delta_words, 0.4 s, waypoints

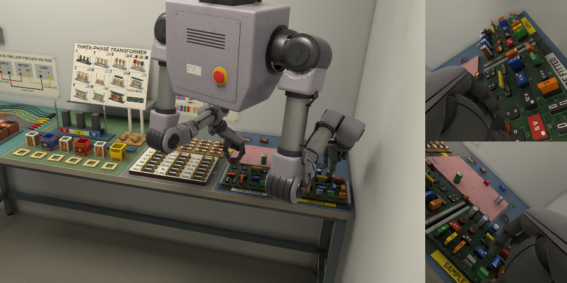R 438 688 1282, 0 100 1, 5 -1 100, 18, tips 15 23 124, 23 70 125, 5 43 74, -11 40 66, -27 38 60. L 112 781 1509, 1 100 -1, -100 1 -1, 13, tips 15 -32 124, 22 -60 126, 5 -59 125, -12 -43 56, -28 -40 50. Base. Camera 844, 1 42 91, 100 -3 0

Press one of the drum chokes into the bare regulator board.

R right 0 open 1t501500500i500500500m500500499r500500500l500500500 L down 19 tipaway 0 close 13t504472489i498519492m500514493r500500500l500501501 B500500500
